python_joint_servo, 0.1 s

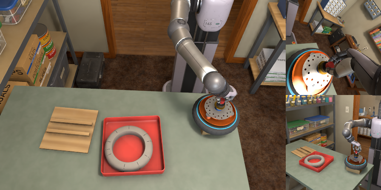R joints 99 14 77 43 -40 -88 -88, 567 -4 184, 0 0 -100, -42 91 0, 14, tips 12 25 104, 20 52 105, 5 52 105, -9 36 47. Torso joints 829. Base. Camera 1128 -301 984, -58 -3 -81, -5 100 0
arm.servo_j([1.725, 0.238, 1.349, 0.744, -0.692, -1.528, -1.535])
arm.gripper.move(0.014)
arm.move_thumb(0.012, 0.025, 0.104)
arm.move_index(0.020, 0.052, 0.105)
arm.move_middle(0.005, 0.052, 0.105)
arm.move_ring(-0.009, 0.036, 0.047)
torso.move(0.829)
base.move(0.000, 0.000, 0.000)

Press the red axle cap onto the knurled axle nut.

arm.servo_j([1.722, 0.238, 1.348, 0.745, -0.692, -1.525, -1.538])
arm.gripper.move(0.013)
arm.move_thumb(0.012, 0.024, 0.104)
arm.move_index(0.020, 0.053, 0.105)
arm.move_middle(0.005, 0.053, 0.105)
arm.move_ring(-0.009, 0.036, 0.046)
